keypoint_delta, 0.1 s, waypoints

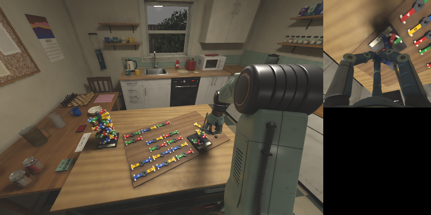R 313 522 480, 1 100 0, -68 1 73, 13, tips 0 -15 144, 13 6 144, -13 8 143. Base. Head -25 35. Camera 1573, 0 57 82, 100 0 0

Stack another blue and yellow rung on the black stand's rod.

R498563501493500510511500490t500518489i474489482m525488483 B500500500 E501500
